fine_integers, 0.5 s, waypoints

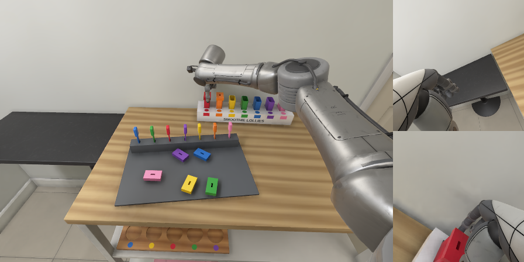R 881 -327 914, -2 0 -100, 92 -40 -2, 43, tips 12 10 134, 16 90 135, 7 48 70, -11 45 62. L 561 353 1128, 0 0 -100, -100 0 0, 104, tips 9 10 133, 25 -112 135, 7 -113 135, -11 -113 131. Base. Head -18 39. Camera 137 -26 1350, 73 -24 -63, -31 -95 0
88061,-32669,91445,-26138,-17200,164,4260,1194,999,13386,1582,9004,13520,719,4755,6984,-1067,4539,6196,56080,35328,112783,22205,-22209,-15,10370,877,990,13309,2490,-11247,13485,651,-11255,13531,-1136,-11315,13132,0,0,0,-3185,6831

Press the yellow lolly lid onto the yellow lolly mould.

85470,-31246,95529,-26130,-17250,138,5946,1002,-57,13387,1592,10246,13520,719,4716,7880,-1065,4372,7100,56118,35334,112744,22213,-22212,-16,10370,877,990,13310,2492,-11247,13485,651,-11255,13531,-1136,-11315,13132,-4,-6,3,-3159,6842
